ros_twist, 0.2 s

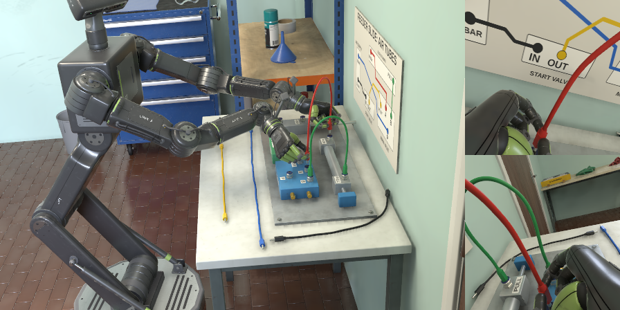R 693 -111 922, 80 -9 -59, -6 -100 7, 1, tips 19 35 106, 19 57 107, 7 45 63, -10 43 56, -22 42 51. L 757 104 922, 40 -71 -58, -89 -46 -5, 1, tips 18 -35 106, 19 -57 108, 7 -45 62, -10 -43 56, -22 -42 51. Base. Camera 766 -1785 1802, -17 87 -46, 99 15 -8

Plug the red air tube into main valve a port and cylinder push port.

right_twist: {linear: {x: 0.000, y: -0.002, z: -0.030}, angular: {x: 0.00, y: 0.00, z: 0.00}}
right_gripper: {position: 0.000}
right_thumb: {thumb_x: 0.000, thumb_y: 0.000, thumb_z: 0.000}
right_index: {index_x: 0.000, index_y: 0.000, index_z: 0.000}
right_middle: {middle_x: 0.000, middle_y: 0.000, middle_z: 0.000}
right_ring: {ring_x: 0.000, ring_y: 0.000, ring_z: 0.000}
right_little: {little_x: 0.000, little_y: 0.000, little_z: 0.000}
left_twist: {linear: {x: -0.002, y: 0.000, z: -0.033}, angular: {x: 0.00, y: 0.00, z: 0.00}}
left_gripper: {position: 0.000}
left_thumb: {thumb_x: 0.000, thumb_y: 0.000, thumb_z: 0.000}
left_index: {index_x: 0.000, index_y: 0.000, index_z: 0.000}
left_middle: {middle_x: 0.000, middle_y: 0.000, middle_z: 0.000}
left_ring: {ring_x: 0.000, ring_y: 0.000, ring_z: 0.000}
left_little: {little_x: 0.000, little_y: 0.000, little_z: 0.000}
cmd_vel: {linear: {x: 0.000, y: 0.000}, angular: {z: 0.00}}
